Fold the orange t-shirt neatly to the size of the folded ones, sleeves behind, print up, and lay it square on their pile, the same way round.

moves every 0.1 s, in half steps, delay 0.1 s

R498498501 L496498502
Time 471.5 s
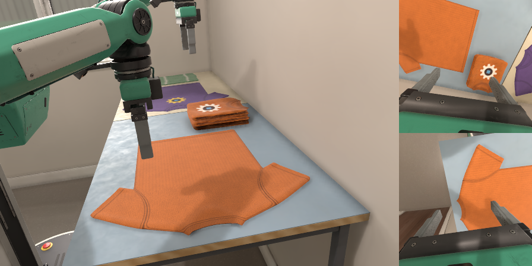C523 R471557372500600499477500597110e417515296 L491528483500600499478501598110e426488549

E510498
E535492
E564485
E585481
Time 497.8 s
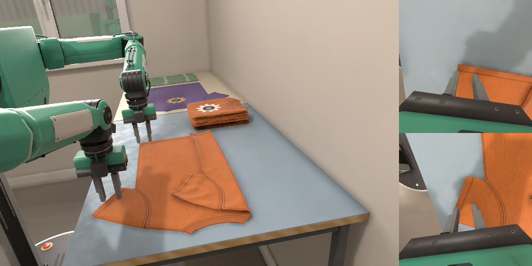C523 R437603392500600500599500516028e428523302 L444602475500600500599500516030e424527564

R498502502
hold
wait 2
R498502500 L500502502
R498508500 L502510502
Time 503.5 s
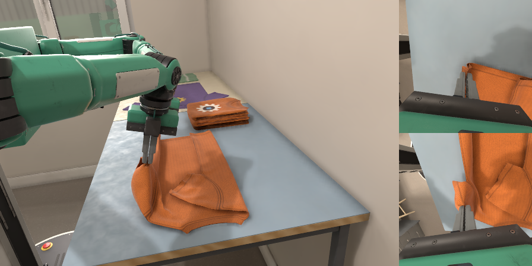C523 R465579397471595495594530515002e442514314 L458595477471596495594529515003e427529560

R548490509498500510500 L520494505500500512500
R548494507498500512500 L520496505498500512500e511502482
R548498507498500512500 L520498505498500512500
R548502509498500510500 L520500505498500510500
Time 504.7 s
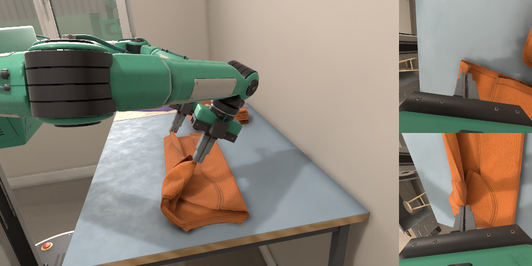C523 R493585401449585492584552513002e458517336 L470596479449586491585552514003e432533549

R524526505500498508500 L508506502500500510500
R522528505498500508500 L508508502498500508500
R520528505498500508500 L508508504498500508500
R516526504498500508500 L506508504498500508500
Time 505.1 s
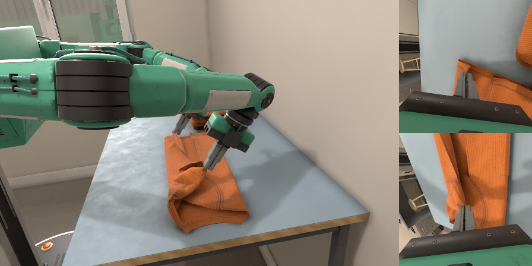C523 R499592402443582491581558513002e462522344 L473598480443582490581557513003e434536545

R512524504498500508500 L504508500500500508500
R510522502498500506500 L502506500500500506500
R508522502500500506500 L502506502500500506500
R506520502500500504500 L502506502498500506500
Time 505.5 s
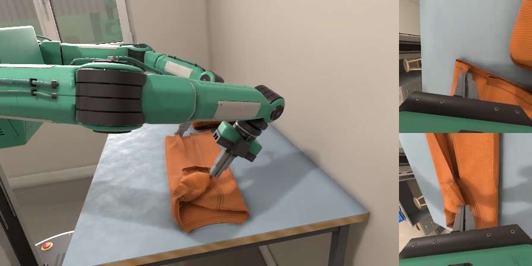C523 R502597403439578490577562512002e465526351 L474600480439579490578562513003e435538542

R504518502498500504500 L500506502498500506500
hold
hold
R498498500
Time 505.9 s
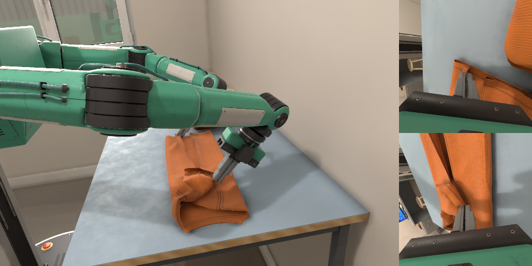C523 R503600403436576490576564512002e466529354 L474601480436576489576564512003e435540540

hold
hold
hold
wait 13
R494496502 L494498500
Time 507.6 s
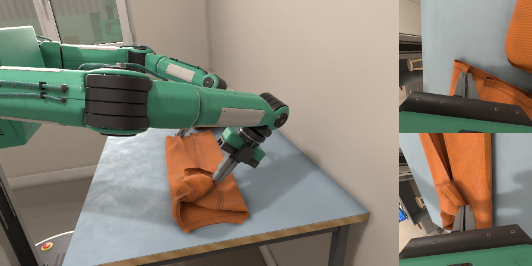C523 R503601403437577490576564512002e466529354 L474601480437577489576564512003e435540540

R490496500 L490498500
R488498500500498500500 L486498500
R488498500 L486498500e502496500
R488498500 L488498500
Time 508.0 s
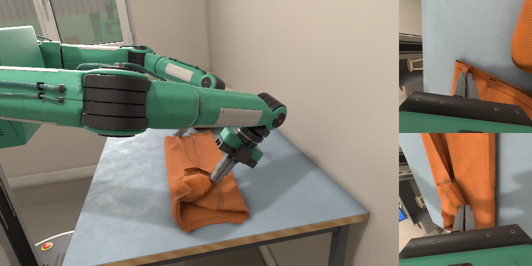C523 R502601403437577489576564512002e466529353 L472601480437577489576564512003e435539541

R488496498 L488498500
R488496500 L486498498
R490498502502500500500 L486498500502500502500
R492498500
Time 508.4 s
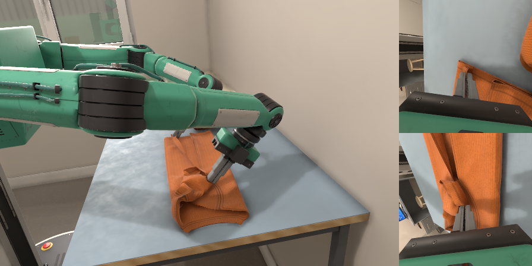C523 R500600402437577489576564513002e465529351 L470601479437577490576564512003e434539543

L496498500500500500500
hold
hold
hold
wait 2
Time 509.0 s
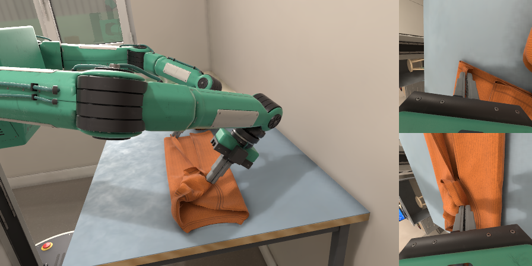C523 R499601402437577490575564513002e465529350 L470601479436577490575564513003e434539543

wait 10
R496494502498500500512 L494496502500500500511
R492492500498500500523 L492492500498502500522
R492488500 L492488500
R494486500500500500511 L494486500500500500510
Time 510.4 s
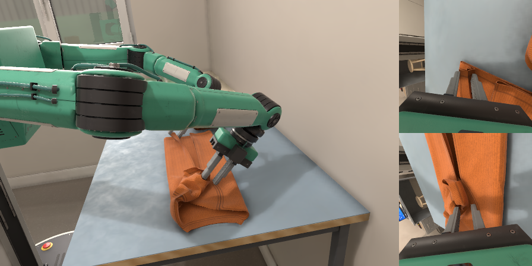C523 R498600402436576489575564513025e464528350 L469600479436577490576564512025e434538544

R496482502 L496484502
R498482502500500498510 L500482502500500498505
R502484502500500494500 L502484502500500492500
R502486502502500488510 L502488502502500486504
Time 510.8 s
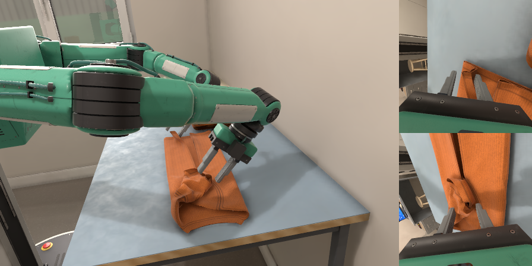C523 R499597402437577489576564513046e464527349 L469597479437577490576563512041e434537544

R502488502503500482500e493478482 L502490502503500482500
R500488502503500478509 L504490502503500480504
R498488502503500476500 L504490502503500476500
R498486502505500474510 L504490502505500474504e493476518
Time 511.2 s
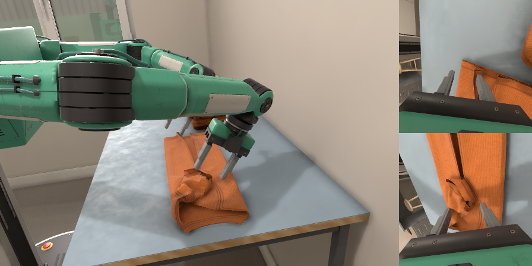C523 R499595402448585491584552514065e463523345 L470595480448585492584552513049e433534548

R494488502505500472500 L502492502505500472500e493474518
R492488502505500472510 L502496502503500472505e493476518
R488490502505500472500 L500498502503500472500
R486488502505502472505 L500498502505500472500
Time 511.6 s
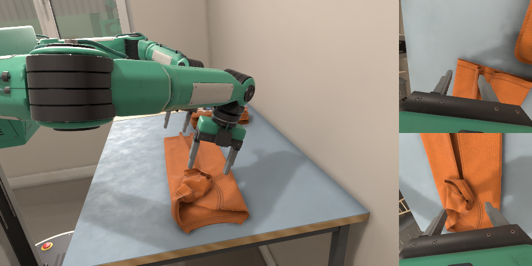C523 R498593402467594494593534516085e458519336 L471594480467594495593534515058e431528553

R482490501505500472500 L500498500505500472500
R480492501505500474500 L498502500503500474500
R480494501505500476500 L496502500503500474500
R480494501505500478500 L496504502503500476503
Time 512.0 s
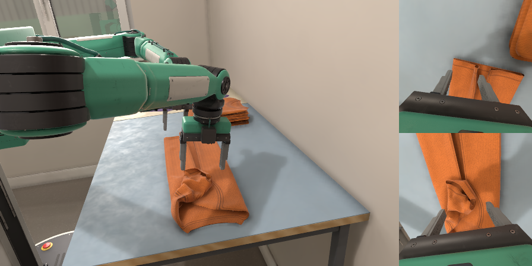C523 R494591402488599498598512516090e452516326 L471595480489599498598511516058e428525558

R480496499503500480500 L496504502503500480500
R482496499502500484500 L496504502502500484500
hold
R496498502500500498500
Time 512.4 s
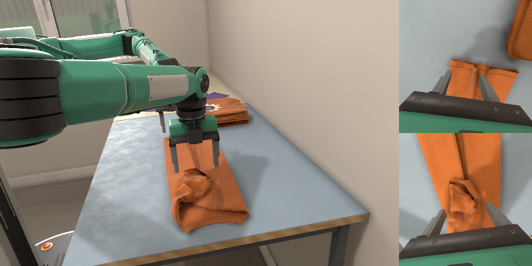C523 R491591402500600500599500516090e448516321 L471596480500600500599500516061e427524560

hold
R498498502
R496498502500500500506
R496502500
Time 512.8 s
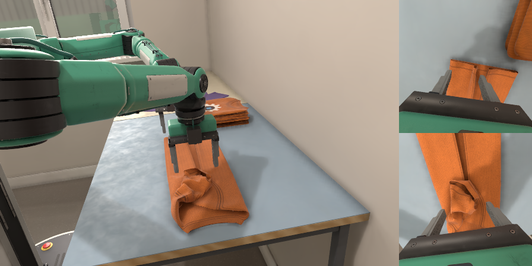C523 R491591402500600500599500516096e448516321 L471596480500600500599500516061e427524560

R496508498500500500506 L498498500
R496516496
R494522496500500498505
R494526496e502504502
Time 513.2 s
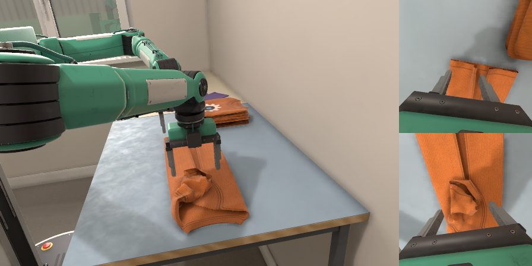C523 R491594402500600500599500516107e448517321 L471596480500600500599500516061e427524560

R494528498500500500503
R498524500
R498522498
R500514500
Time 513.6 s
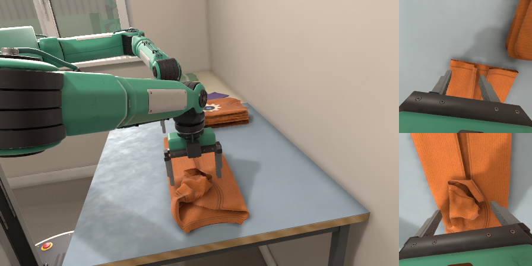C523 R491600401500600500599500516110e448518321 L471596480500600500599500516061e427524560

R500510500
R506504502
R512500502
R518496505
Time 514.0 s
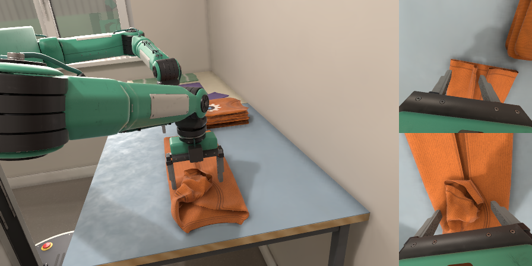C523 R492602401500600500599500516110e449520322 L471596480500600500599500516061e427524560

R518498505
R518498503
R518498503
R518496503
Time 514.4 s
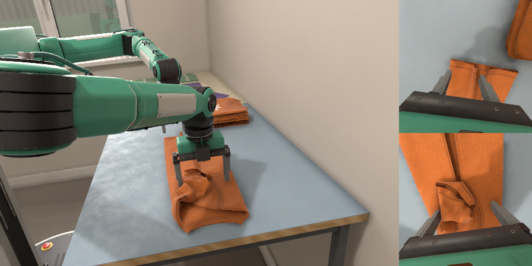C523 R496602401500600500599500516110e450520323 L471596480500600500599500516061e427524560

R518498505
R520498505
R520498505
R520498503
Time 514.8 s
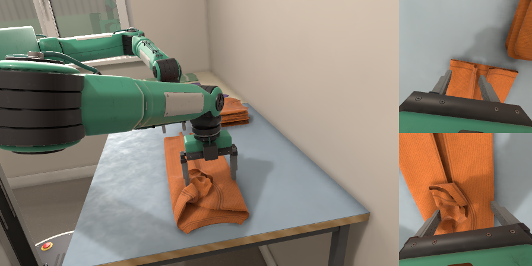C523 R501602402500600500599500516110e452520326 L471596480500600500599500516061e427524560

R518498503
R518498503
R520498503
R520498503
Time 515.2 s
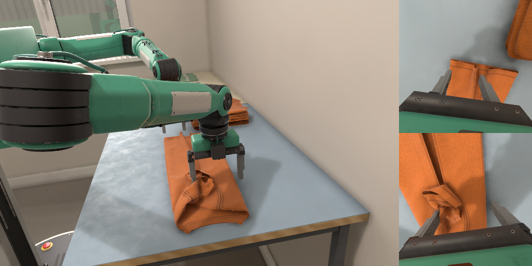C523 R505602403500600500599500516110e453521328 L471596480500600500599500516061e427524560

R520498503
R520498503
R520498505
R520498505
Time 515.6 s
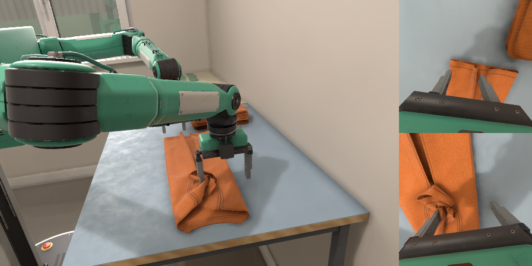C523 R510602403500600500599500516110e455521330 L471596480500600500599500516061e427524560

R522498503
R522498503e511494520
R522496503e513496522
R522496505
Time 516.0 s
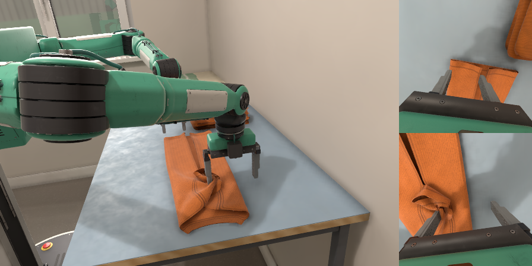C523 R515602404500600500599500516110e457521333 L471596480500600500599500516061e427524560

R522498503
R522500503
R522498503
R522498503
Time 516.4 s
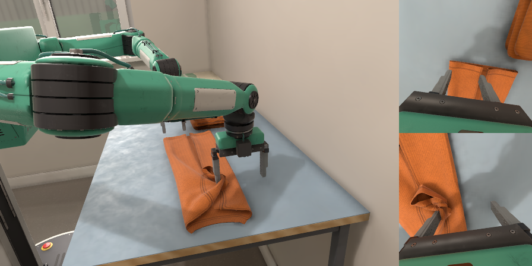C523 R520602404500600500599500516110e459521336 L471596480500600500599500516061e427524560

R520496503
R512498502
hold
hold
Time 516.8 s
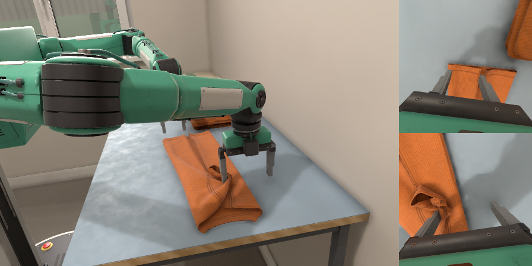C523 R524602404500600500599500516110e460522339 L471596480500600500599500516061e427524560

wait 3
R496496500500500498491
R494492500500500498481
R490488500
R486486500500500500491
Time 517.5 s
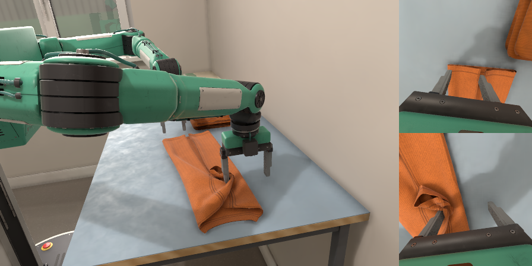C523 R523602404501600500599499516091e459521338 L471596480500600500599500516061e427524560

R480480499
R474474499500500500490
R470470497
R468468495
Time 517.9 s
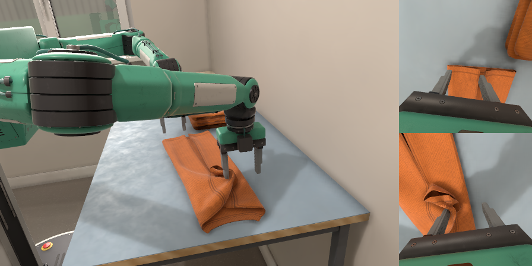C523 R520598404501600500599499516072e458520335 L471596480500600500599500516061e427524560

R468468497
R470468497
R474476497
R482482497
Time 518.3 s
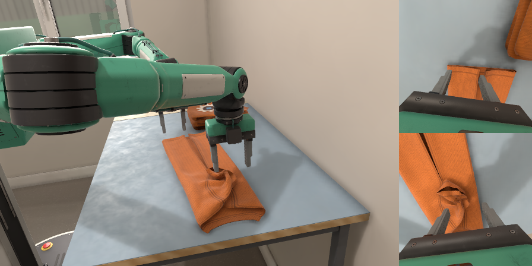C523 R513592403501600500599499516072e455517331 L471596480500600500599500516061e427524560

R490490500
hold
hold
hold
hold
